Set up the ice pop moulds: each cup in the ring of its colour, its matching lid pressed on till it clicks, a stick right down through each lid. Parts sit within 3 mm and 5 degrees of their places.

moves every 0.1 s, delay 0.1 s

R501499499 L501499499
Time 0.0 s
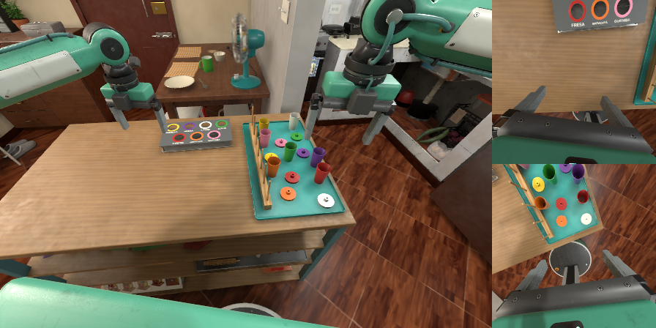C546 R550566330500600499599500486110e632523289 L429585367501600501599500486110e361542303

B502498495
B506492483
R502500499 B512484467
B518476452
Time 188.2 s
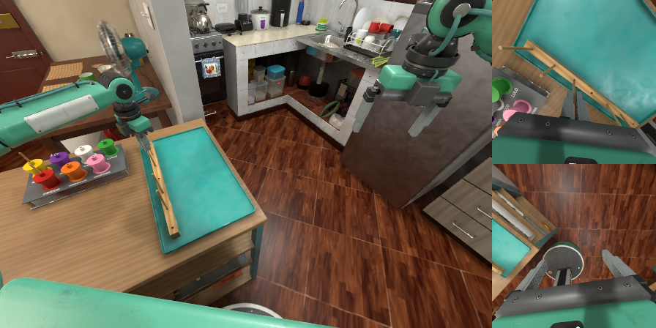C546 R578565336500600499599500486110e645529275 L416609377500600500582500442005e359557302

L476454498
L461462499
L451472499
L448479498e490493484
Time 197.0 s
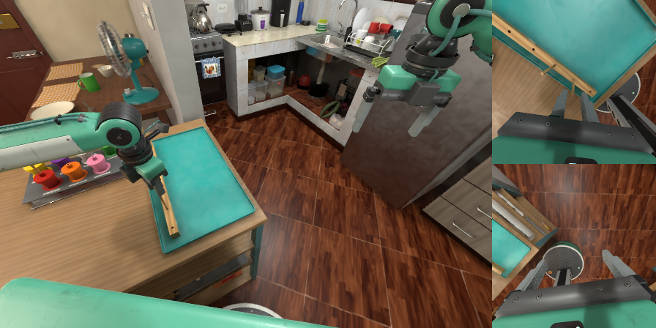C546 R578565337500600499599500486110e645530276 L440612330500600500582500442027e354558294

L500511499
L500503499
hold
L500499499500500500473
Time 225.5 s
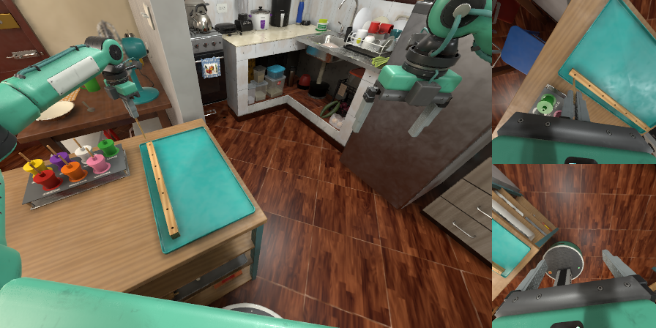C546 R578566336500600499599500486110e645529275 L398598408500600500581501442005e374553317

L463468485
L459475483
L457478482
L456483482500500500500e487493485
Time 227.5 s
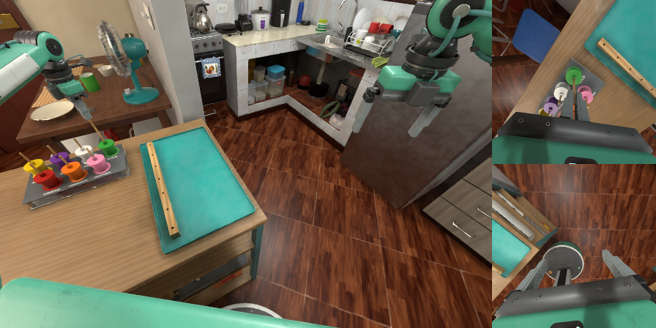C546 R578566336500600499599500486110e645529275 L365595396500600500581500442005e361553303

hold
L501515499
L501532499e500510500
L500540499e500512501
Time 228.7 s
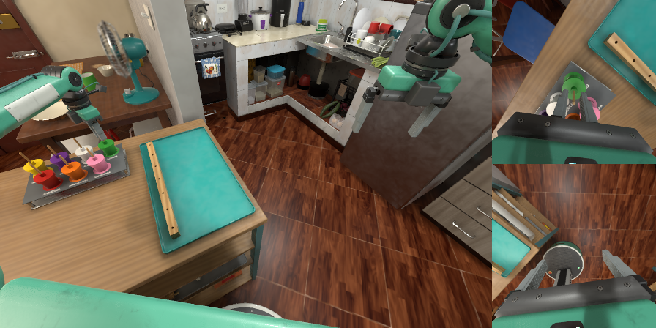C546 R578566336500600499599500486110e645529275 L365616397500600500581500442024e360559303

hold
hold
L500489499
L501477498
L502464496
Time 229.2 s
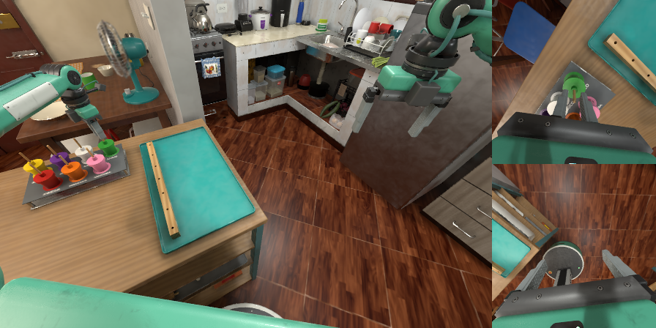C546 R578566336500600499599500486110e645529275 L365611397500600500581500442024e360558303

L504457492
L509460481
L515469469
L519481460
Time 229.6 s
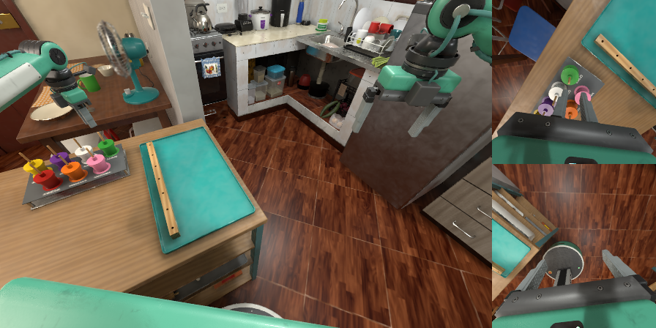C546 R578566336500600499599500486110e645529275 L368597391500600500581500442024e358554300

L520489458
L517495464
L513497474
L508498486
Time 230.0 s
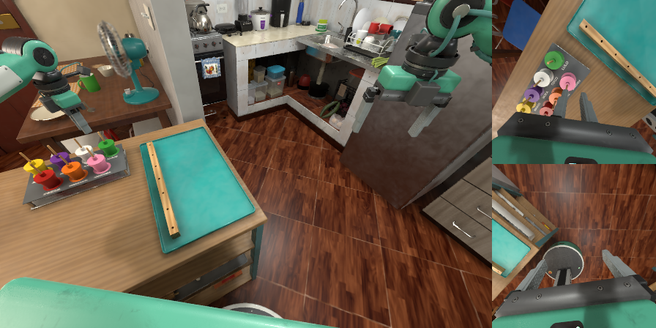C546 R578566337500600499599500486110e645529276 L375593376500600501581501442024e351555288

hold
hold
hold
hold
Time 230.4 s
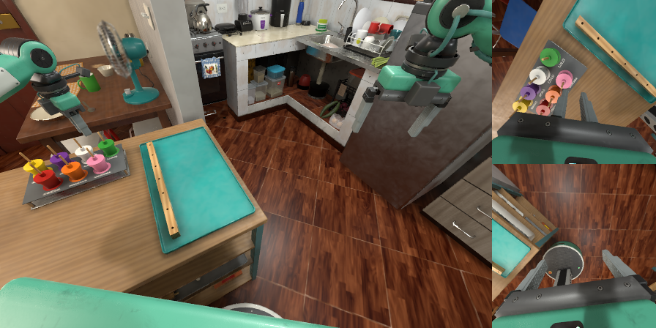C546 R578566337500600499599500486110e645529275 L376593374500600500581500442024e349555286

hold
hold
hold
hold
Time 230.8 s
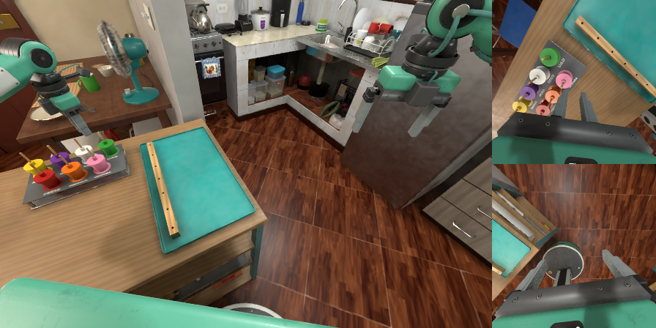C546 R578566337500600499599500486110e645529275 L376593374500600500581500442024e349555286

hold
hold
hold
hold
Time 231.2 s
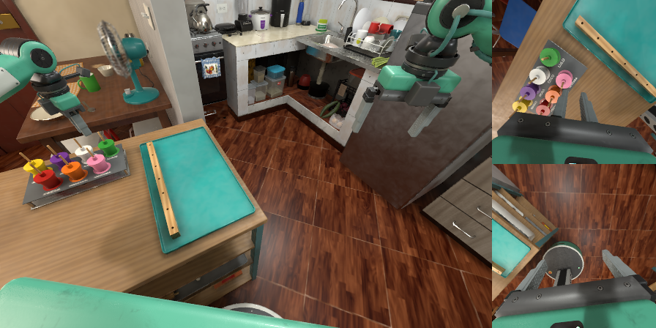C546 R578566337500600499599500486110e645529275 L376593374500600500581500442024e349555286

done
